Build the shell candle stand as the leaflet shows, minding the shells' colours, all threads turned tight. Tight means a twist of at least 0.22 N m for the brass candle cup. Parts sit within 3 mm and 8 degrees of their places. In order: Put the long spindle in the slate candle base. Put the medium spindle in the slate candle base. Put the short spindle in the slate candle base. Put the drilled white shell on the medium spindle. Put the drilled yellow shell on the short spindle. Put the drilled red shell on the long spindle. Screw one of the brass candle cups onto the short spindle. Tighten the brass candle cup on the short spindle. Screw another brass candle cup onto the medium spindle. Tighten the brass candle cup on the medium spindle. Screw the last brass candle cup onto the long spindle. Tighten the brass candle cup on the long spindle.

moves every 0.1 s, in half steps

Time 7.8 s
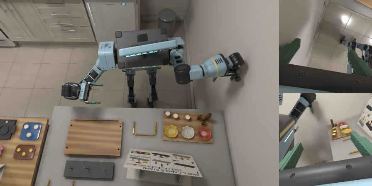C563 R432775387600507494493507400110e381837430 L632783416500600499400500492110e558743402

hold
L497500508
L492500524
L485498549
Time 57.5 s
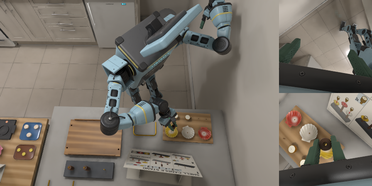C563 R546797334544580459432500427025e456735324 L612753513500600500427500432110e618729443

R418504423500522500500e403518513
R420504424500522500500
R417502430500522500500
R412500434499520501500
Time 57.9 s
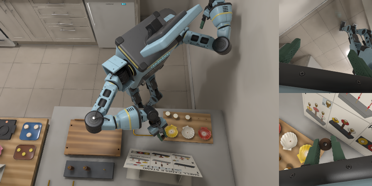C563 R530798320538580453423500437025e436740328 L612753513500600500427500432110e618729443

R408500438499520501500
R405500443500520500500
R402500449500520500500
R399500455500520500500
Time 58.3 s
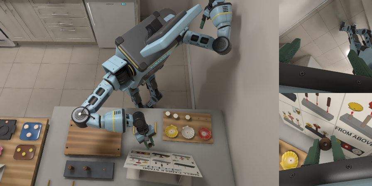C563 R507798306530580448413500450025e416747337 L612753513500600500427500432110e618729443

R396500460499520501500
R395500466499520501500
R394498473500522500500e436542572
R393498478500522500500e440546574
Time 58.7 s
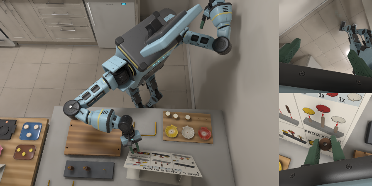C563 R484797300522580444407500464025e400755351 L612753513500600500427500432110e618729443

R392498483500522500500e451546574
R390502484501524501500e457538572
R395508474501526501500e466528561
R401520460499528501500e480520546
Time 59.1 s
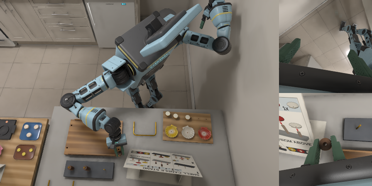C563 R464798296513580442402500479025e391764367 L612753513500600500427500432110e618729443

R406536453499530501500e487516533
R413550458500532500500e493510522
R421564464500534500500e500506511
R431568469499534501500e501504501
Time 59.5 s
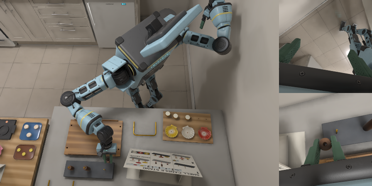C563 R443810286497580441400500505025e389766372 L612753513500600500427500432110e618730443

R449556477499528501500
R468536486500518500500
R486516494500510500500
R496506498
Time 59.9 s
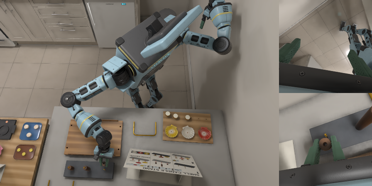C563 R437817283489580441402500518025e389766371 L612753513500600500427500432110e619730443

hold
hold
R498500486
R496502469
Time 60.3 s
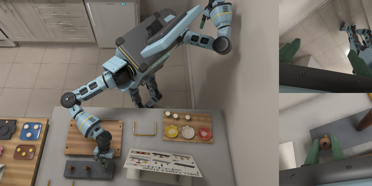C563 R437817281489580441402500518025e389766370 L612753513500600500427500432110e619730443

R494506464
R496510471
R498510483
R499510493499498499500
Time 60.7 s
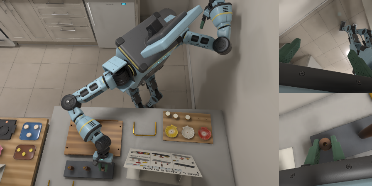C563 R436819276490580441402500517025e391764366 L612753513500600500427500432110e619730443

R500512500
R499516501
R499522501
R500530500e505486490
